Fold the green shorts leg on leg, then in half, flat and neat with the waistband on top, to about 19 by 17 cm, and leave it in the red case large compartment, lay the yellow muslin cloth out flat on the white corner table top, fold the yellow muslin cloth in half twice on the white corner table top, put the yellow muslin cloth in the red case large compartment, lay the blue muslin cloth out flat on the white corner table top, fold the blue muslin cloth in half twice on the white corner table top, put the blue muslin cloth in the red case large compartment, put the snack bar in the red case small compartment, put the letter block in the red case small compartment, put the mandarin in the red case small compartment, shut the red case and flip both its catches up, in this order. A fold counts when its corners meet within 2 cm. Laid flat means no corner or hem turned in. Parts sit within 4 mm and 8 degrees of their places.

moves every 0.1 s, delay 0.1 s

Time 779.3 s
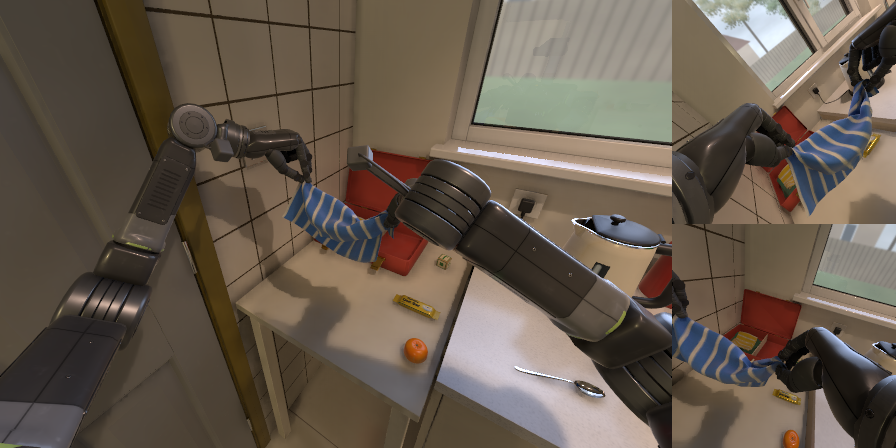C531 R524564355480587545551470581000t517544622i524556625m505553623r490543556l478542551e587568289 L483558384544586526425551457000t513460625i523453625m504452626r490457556l478458551e415581314 E514530

R501485501498503490500e494463504 L499513503500493501500
R500485501498504490500e492462503 L500513503499494501500
R500486502498504490500e490463502 L500513502499495501500
R500485502498504490500e490465501 L500512502500495501500
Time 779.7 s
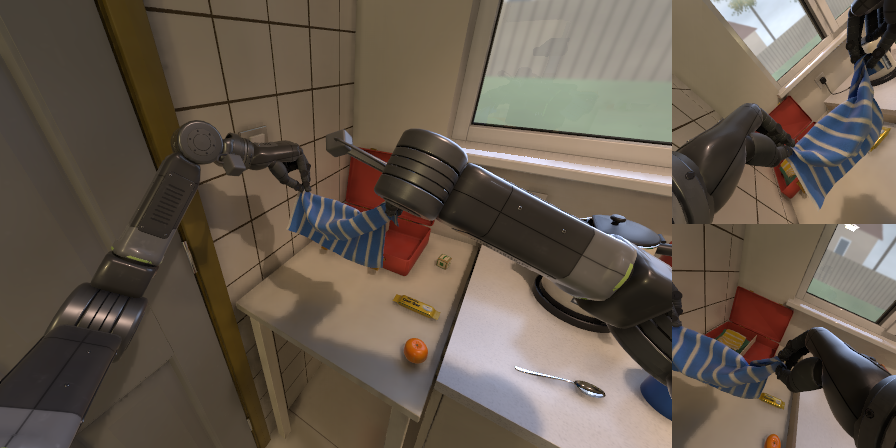C531 R525560356493590543551466579000t517544622i524556625m505552623r490543556l478542551e584553290 L482564386541587528429549450000t513460625i523453625m504452626r490457556l478458551e414584312 E514530

R500486502497504490500e488465499 L500513502500496501500
R499485501498504490500e486465498 L501513502500496501500
R498486502498504490500e485468497 L501513501499495501500
R497485502498503491500e482473498 L500512501499495501500
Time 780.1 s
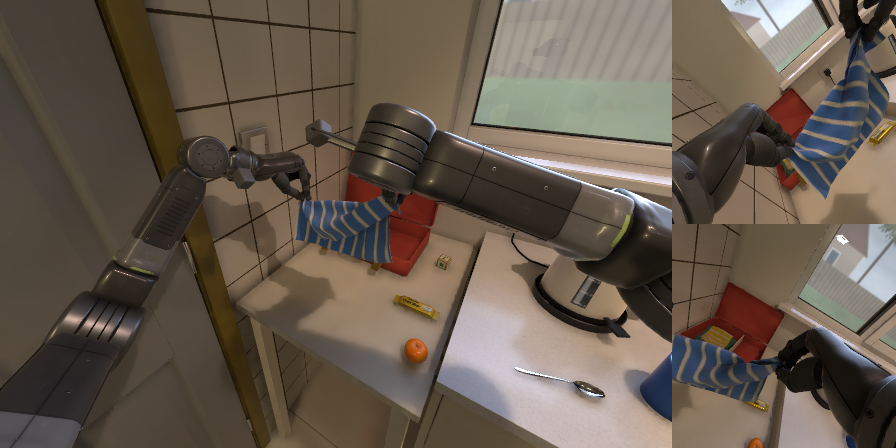C531 R525555357508591540550461578000t517544622i524556625m505552623r490543556l478542551e579539290 L482570387538588530431548446000t513460625i523453625m504452626r490457556l478458551e413587311 E514530

R497486502498503491500e481476498 L500511501500495501500
R498489501498503492500e483481498 L501510500500496501500
R498491501499503494500e486483497 L502507500500497500500
R499494500499502496500e490489498 L502504499
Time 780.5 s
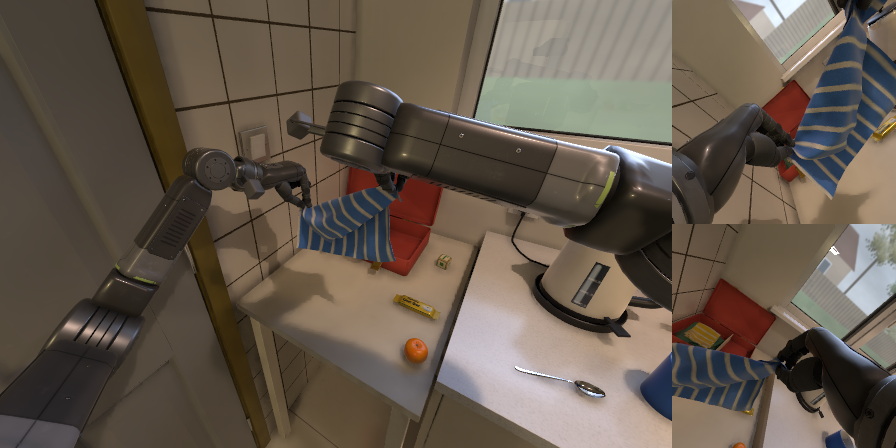C531 R524550358521591537549458577000t517544622i524556625m505552623r490543556l478542551e573530289 L482574388535588532434547441000t513460625i523453625m504452626r490457556l478458551e412589309 E514530

R500496499 L501501499500499500500
R501498498500500500500
hold
hold
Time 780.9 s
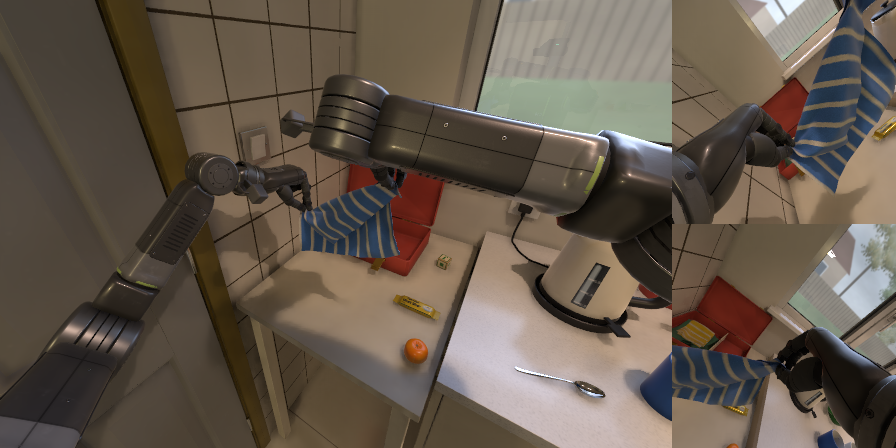C531 R524549358523590536549457576000t517544622i524556625m505552623r490543556l478542551e572529288 L482575388535588532435547440000t513460625i523453625m504452626r490457556l478458551e412590309 E514530

hold
hold
hold
hold
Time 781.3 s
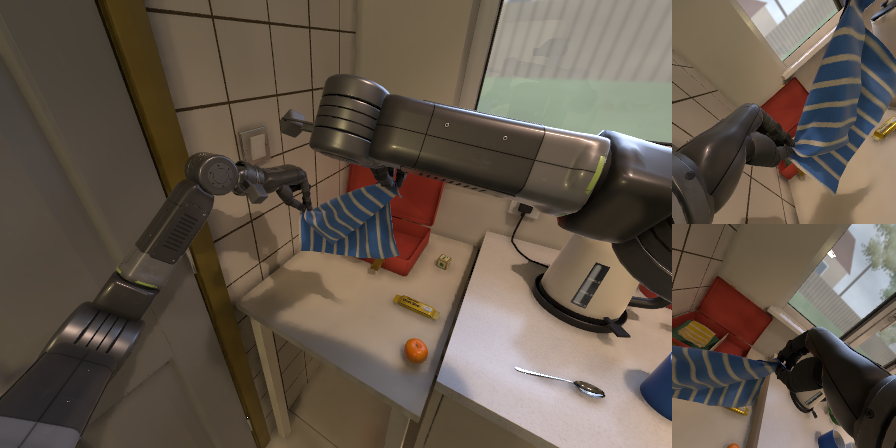C531 R524549358523590536549457576000t517544622i524556625m505552623r490543556l478542551e571529288 L482575388535588532435547440000t513460625i523453625m504452626r490457556l478458551e412590309 E514530

hold
hold
L503502497499500500500
L504506496498500500500t503486494i499504498m502506495r500500501l501501501
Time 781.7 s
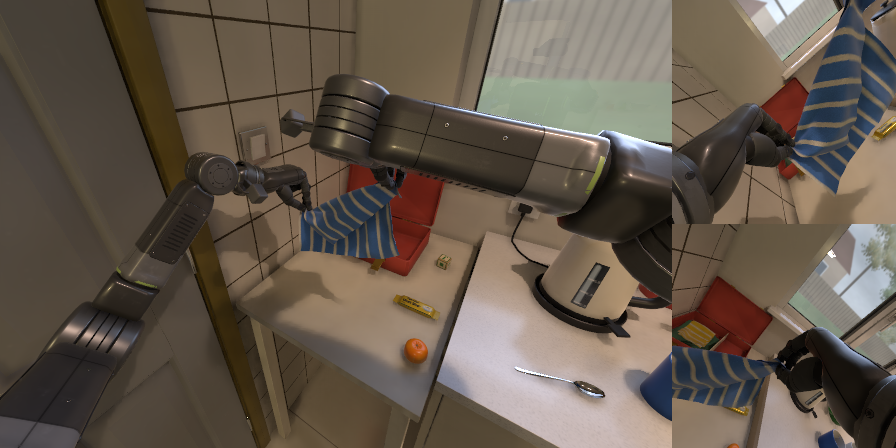C531 R524549358523590536549457576000t517544622i524556625m505552623r490543556l478542551e571529288 L482576388535588532435547440000t513460625i523453625m504452626r490457556l478458551e412590309 E514530

L505510494497500500500t502501498i501491501m503492498r500503503l501502503
L505512493496499499500t502515500i501479502m502478501r500502508l501503506
L505512492494498498500t501519501i500479501m500481500r500502508l500501505
L505512491492498497500t500516501i499483499m500484500l500501503
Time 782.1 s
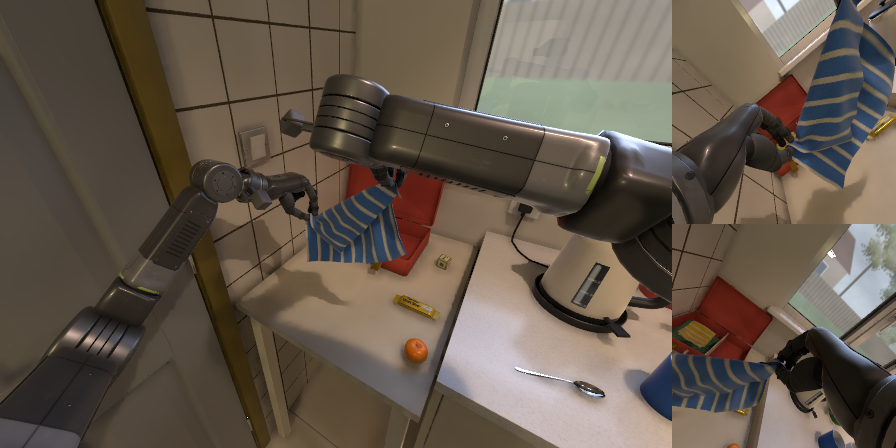C531 R524549358523590536549457576000t517544622i524556625m505552623r490543556l478542551e571529288 L484581386536590527437544436022t515472624i524435626m507434626r490460563l479461556e412592308 E514530

L504510491490498495500t500507500m500493499l500500502
L504510491488498494500r500500501
L503509491487497494500i500499500l500500502
L502508491488497494500
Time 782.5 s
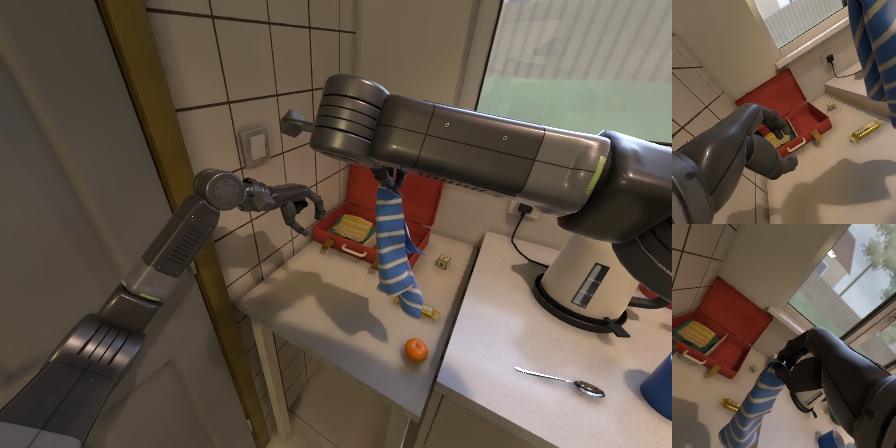C531 R524549358523590536549457576000t517544622i524556625m505552623r490543556l478542551e571529288 L485586382542590514442538428036t515479624i523427625m507427625r490460566l478461558e412595307 E514530

L502507491488497494500
L502507491488498494500
L502508491488497493500
L502507492490497492500
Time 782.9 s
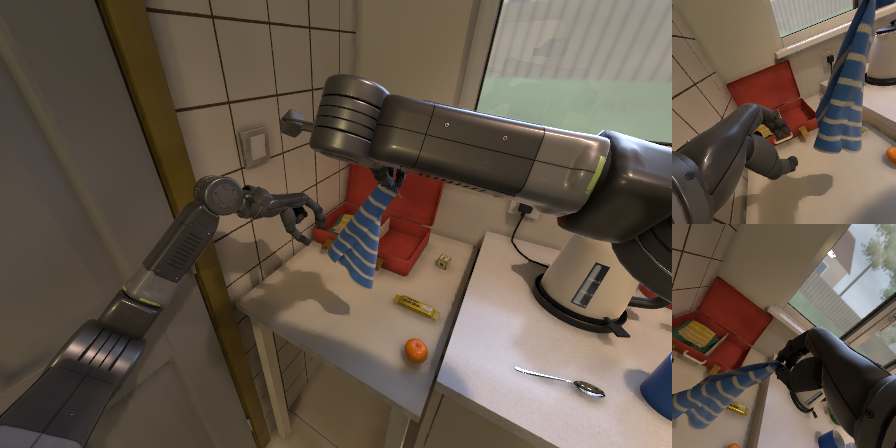C531 R524549358523590536549457576000t517544622i524556625m505552623r490543556l478542551e571529288 L486589379550587501448530420036t515479624i523427625m507427625r490460566l478461559e412597305 E514530

L502507493490496492500
L502506493491496492500
L502506493491495491500
L501506493491495491500
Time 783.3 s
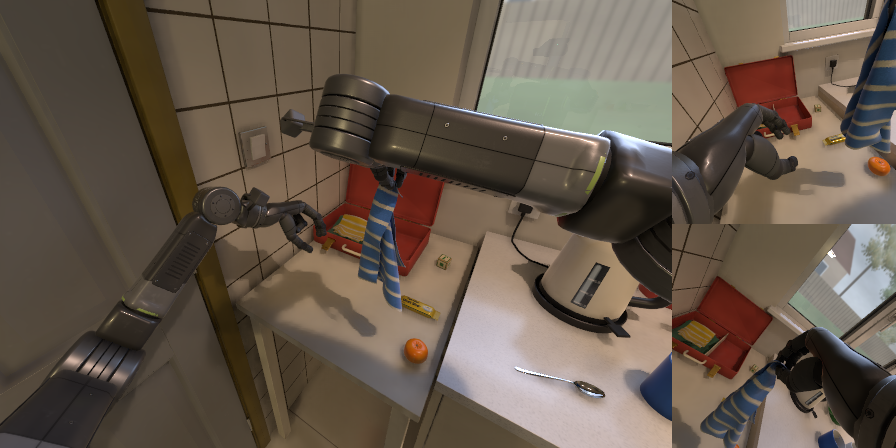C531 R524549358523590536549457576000t517544622i524556625m505552623r490543556l478542551e572529288 L487592376560580493457525413036t515479624i523427625m507427625r490460566l478461559e411601303 E514530

L501507493491495491500
L502506494491495491500
L502505494491496491500
L502504495492496492500
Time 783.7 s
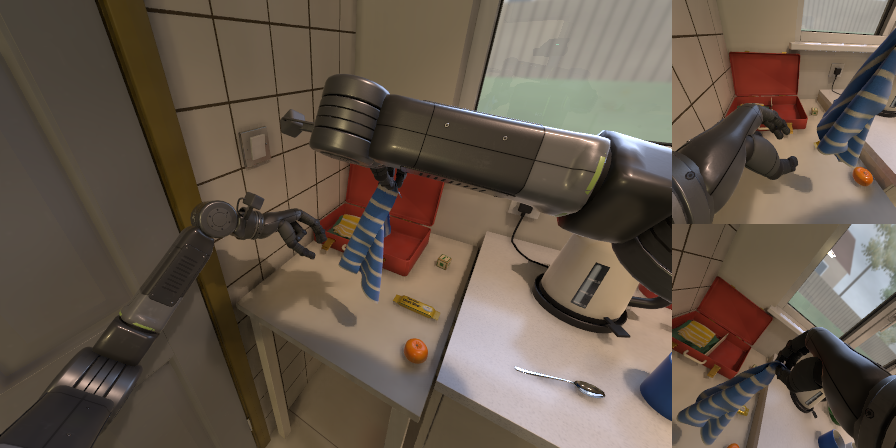C531 R524549358523590536549457576000t517544622i524556625m505552623r490543556l478542551e572529288 L487594374570570487465518408036t515479624i523427625m507427625r490460566l478461559e411605299 E514530

L501503496494497494500
L502502496495498495500
hold
hold
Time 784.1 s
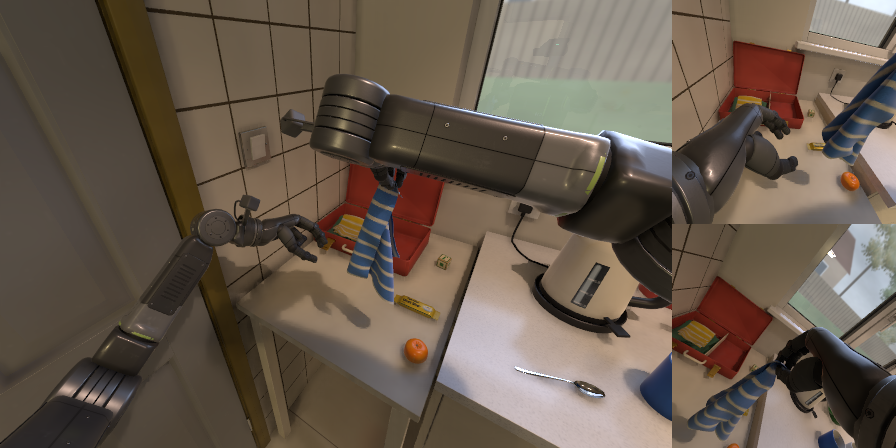C531 R524549358523590536549457576000t517544622i524556625m505552623r490543556l478542551e572529288 L488596373576564485469514406036t515479624i523427625m507427625r490460566l478461559e411608297 E514530

hold
L500499499
hold
hold
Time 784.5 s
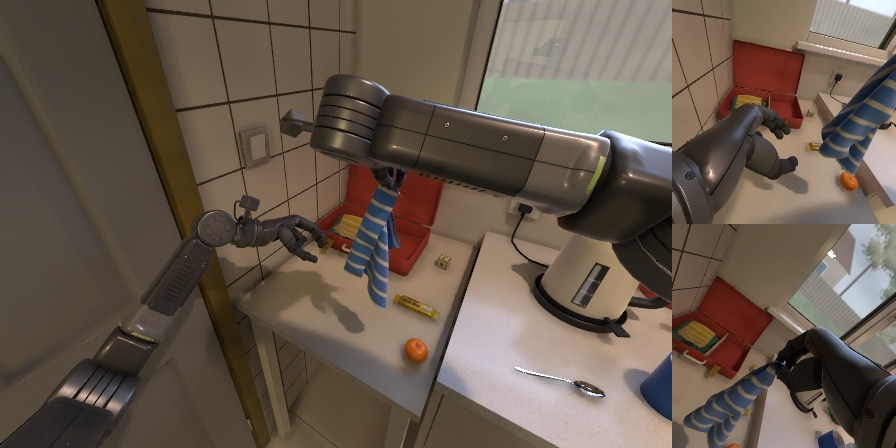C531 R524549358523590536549457576000t517544622i524556625m505552623r490543556l478542551e571529288 L488596373575564485469514406036t515479624i523427625m507427625r490460566l478461559e411608297 E514530

hold
hold
hold
hold
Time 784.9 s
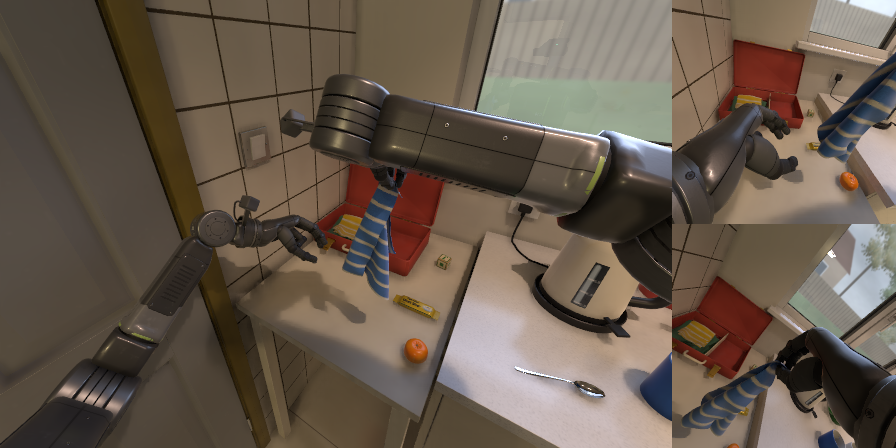C531 R524549358523590536549457576000t517544622i524556625m505552623r490543556l478542551e572529288 L488596373575564485469514406036t515479624i523427625m507427625r490460566l478461559e411608297 E514530

hold
hold
hold
hold
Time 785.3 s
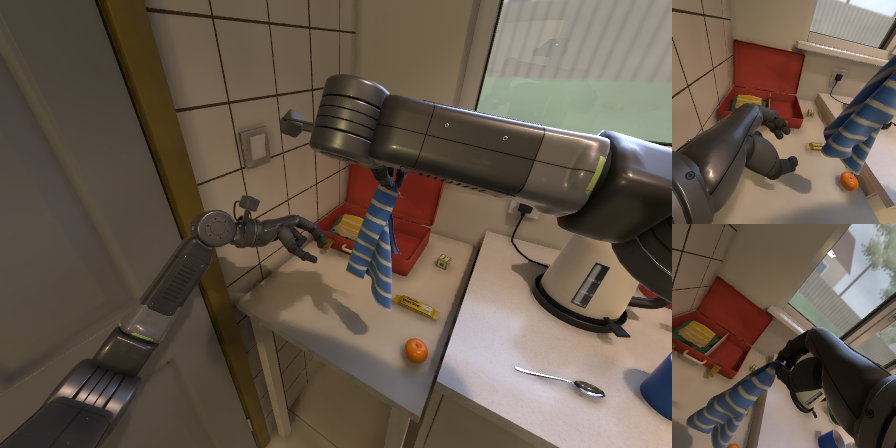C531 R524549358523590536549457576000t517544622i524556625m505552623r490543556l478542551e572529288 L488596373575564485469514406036t515479624i523427625m507427625r490460566l478461559e411608297 E514530

hold
hold
hold
hold
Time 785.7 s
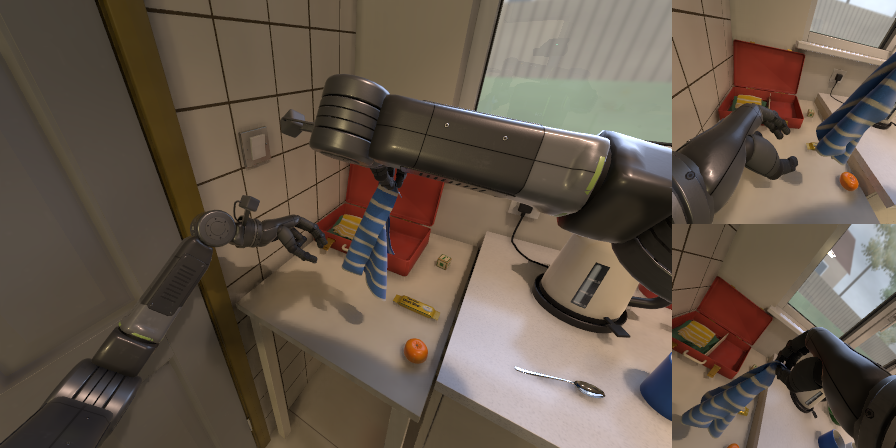C531 R524549358523590536549457576000t517544622i524556625m505552623r490543556l478542551e572529288 L488596373575564485469514406036t515479624i523427625m507427625r490460566l478461559e411608297 E514530

hold
hold
hold
hold
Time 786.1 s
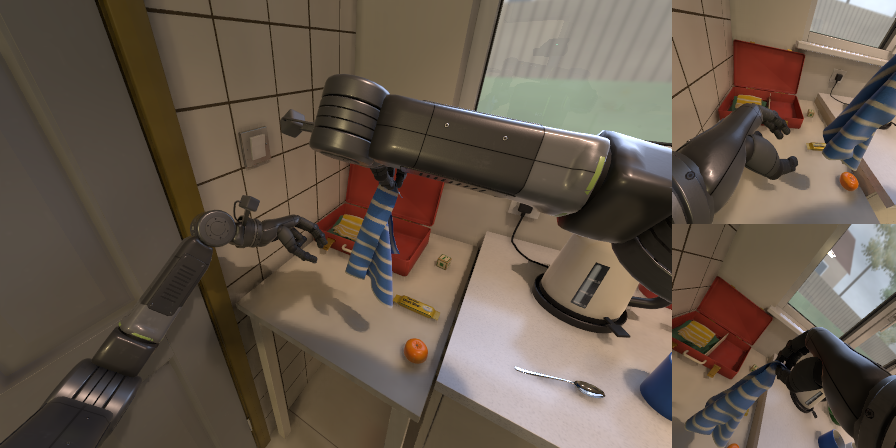C531 R524549358523590536549457576000t517544622i524556625m505552623r490543556l478542551e572529288 L488596373575564485469514406036t515479624i523427625m507427625r490460566l478461559e411608297 E514530

hold
hold
hold
hold
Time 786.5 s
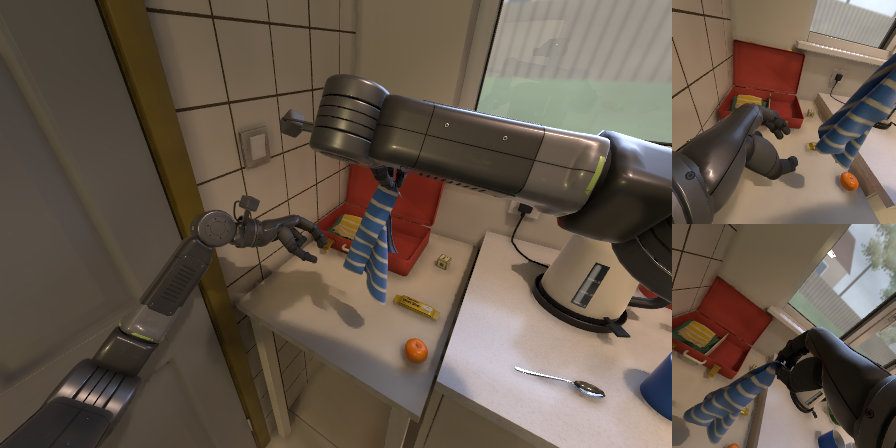C531 R524549358523590536549457576000t517544622i524556625m505552623r490543556l478542551e572529288 L488596373575564485469514406036t515479624i523427625m507427625r490460566l478461559e411608297 E514530

hold
hold
hold
hold
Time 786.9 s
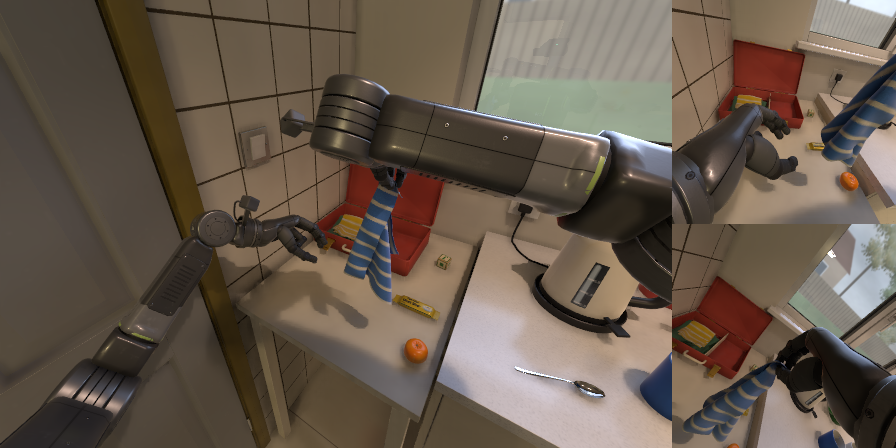C531 R524549358523590536549457576000t517544622i524556625m505552623r490543556l478542551e572529288 L488596373575564485469514406036t515479624i523427625m507427625r490460566l478461559e411608297 E514530

hold
hold
hold
hold
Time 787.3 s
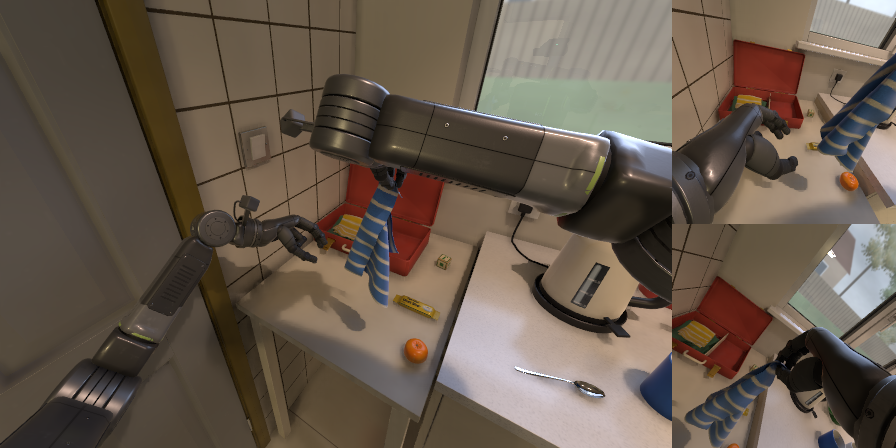C531 R524549358523590536549457576000t517544622i524556625m505552623r490543556l478542551e572529288 L488596373575564485469514406036t515479624i523427625m507427625r490460566l478461559e411608297 E514530

hold
hold
hold
hold
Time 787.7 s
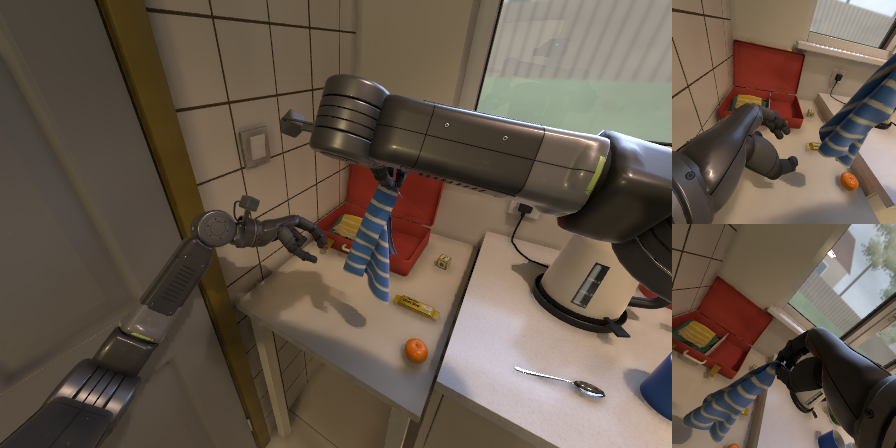C531 R524549358523590536549457576000t517544622i524556625m505552623r490543556l478542551e572529288 L488596373575564485469514406036t515479624i523427625m507427625r490460566l478461559e411608297 E514530

hold
hold
hold
hold
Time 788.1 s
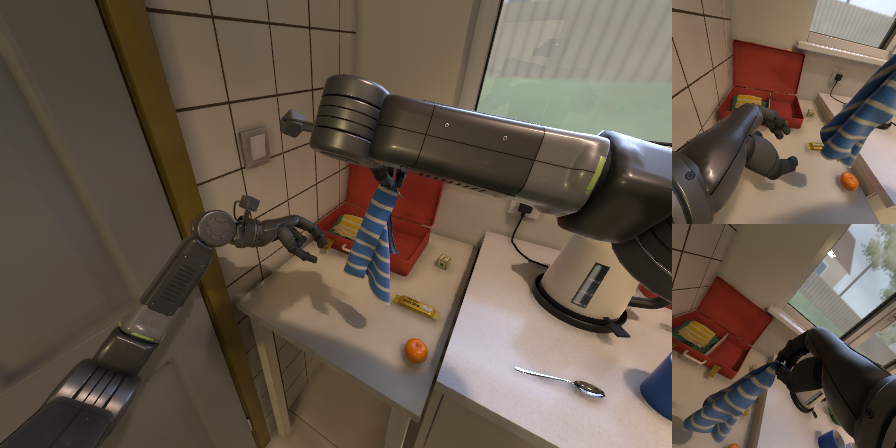C531 R524549358523590536549457576000t517544622i524556625m505552623r490543556l478542551e572529288 L488596373575564485469514406036t515479624i523427625m507427625r490460566l478461559e411608297 E514530

hold
hold
hold
hold
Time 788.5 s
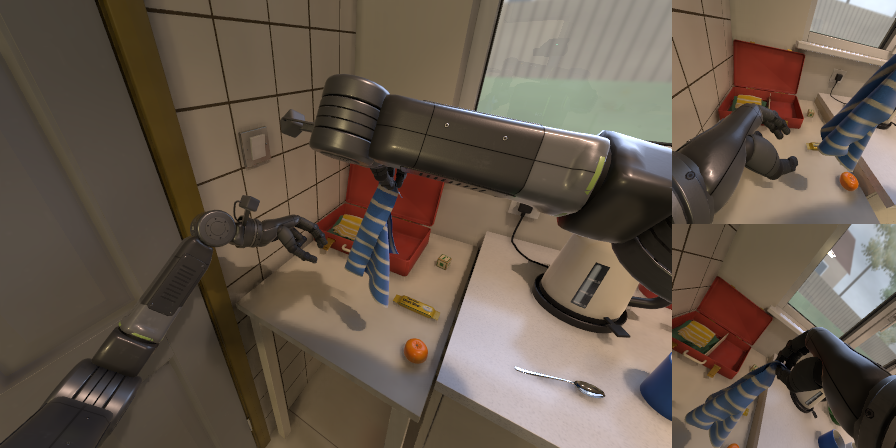C531 R524549358523590536549457576000t517544622i524556625m505552623r490543556l478542551e572529288 L488596373575564485469514406036t515479624i523427625m507427625r490460566l478461559e411608297 E514530

hold
hold
hold
hold
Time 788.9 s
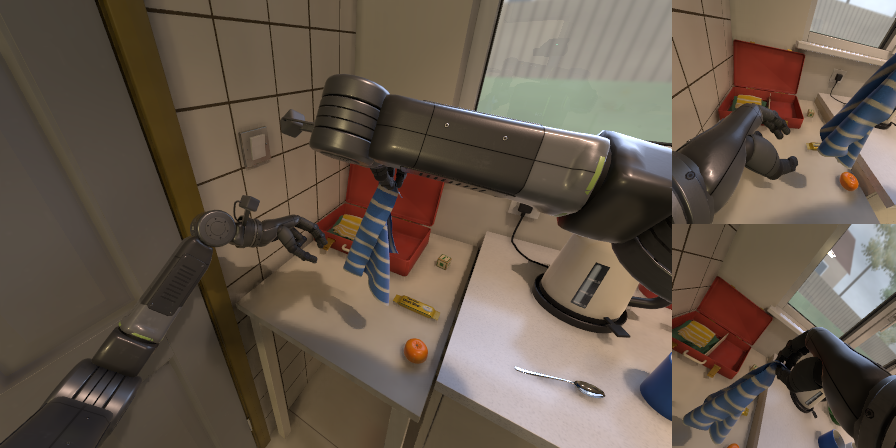C531 R524549358523590536549457576000t517544622i524556625m505552623r490543556l478542551e572529288 L488596373575564485469514406036t515479624i523427625m507427625r490460566l478461559e411608297 E514530

hold
hold
hold
hold
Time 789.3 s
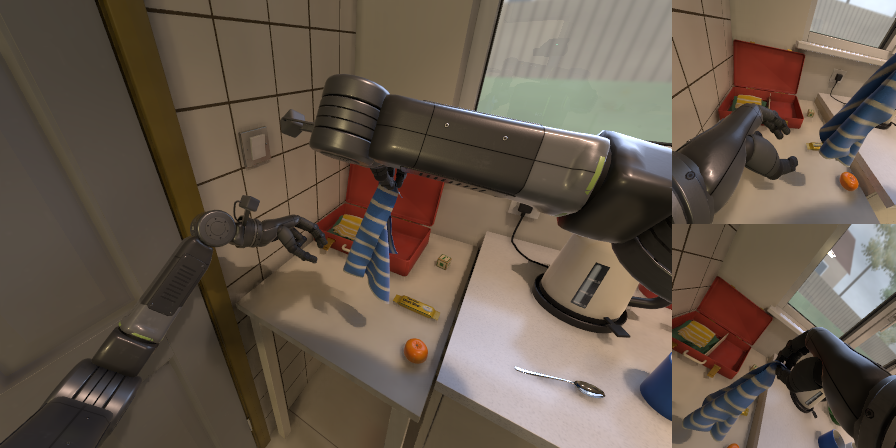C531 R524549358523590536549457576000t517544622i524556625m505552623r490543556l478542551e572529288 L488596373575564485469514406036t515479624i523427625m507427625r490460566l478461559e411608297 E514530

hold
hold
hold
hold
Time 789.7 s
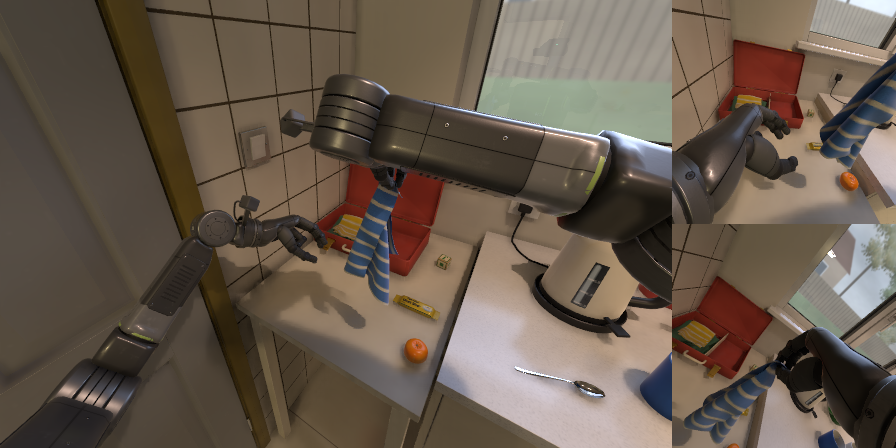C531 R524549358523590536549457576000t517544622i524556625m505552623r490543556l478542551e572529288 L488596373575564485469514406036t515479624i523427625m507427625r490460566l478461559e411608297 E514530

hold
hold
hold
hold
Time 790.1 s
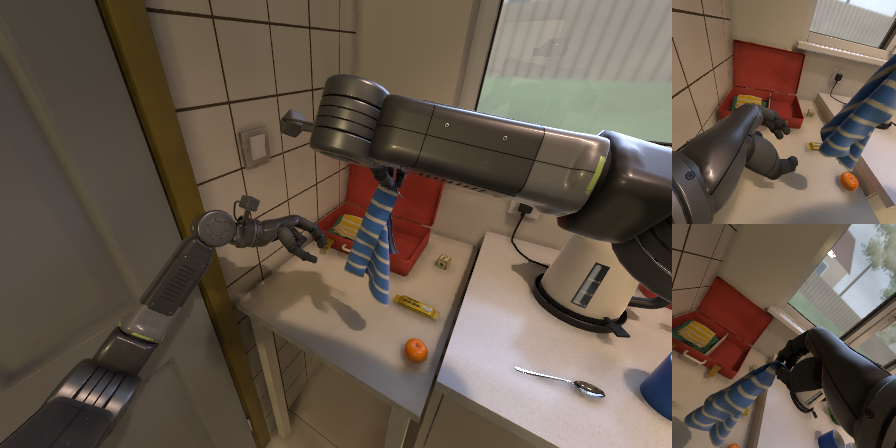C531 R524549358523590536549457576000t517544622i524556625m505552623r490543556l478542551e572529288 L488596373575564485469514406036t515479624i523427625m507427625r490460566l478461559e411608297 E514530

hold
hold
hold
hold
hold
